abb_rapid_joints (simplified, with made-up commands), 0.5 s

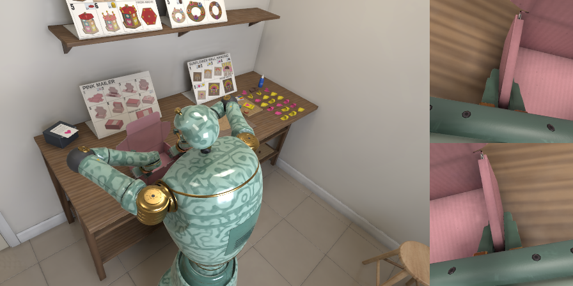R joints 112 38 -120 133 -161 85 -101, 476 -144 823, 52 3 -85, 6 -100 0, 10. L joints 111 21 -117 127 -159 96 -90, 465 76 823, 53 3 -85, 6 -100 0, 9. Torso joints 217. Base. Camera -344 540 1819, 48 -61 -64, -70 -70 13
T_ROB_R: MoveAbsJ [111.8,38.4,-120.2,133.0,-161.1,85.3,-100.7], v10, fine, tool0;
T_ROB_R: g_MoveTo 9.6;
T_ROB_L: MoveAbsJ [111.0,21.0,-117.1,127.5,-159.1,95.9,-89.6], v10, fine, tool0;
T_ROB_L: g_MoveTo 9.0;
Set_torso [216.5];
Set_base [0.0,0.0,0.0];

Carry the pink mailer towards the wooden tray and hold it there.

T_ROB_R: MoveAbsJ [112.0,38.4,-120.1,133.0,-161.0,85.3,-100.8], v10, fine, tool0;
T_ROB_R: g_MoveTo 7.7;
T_ROB_L: MoveAbsJ [110.9,20.8,-118.0,127.8,-161.0,96.3,-88.7], v10, fine, tool0;
T_ROB_L: g_MoveTo 0.0;
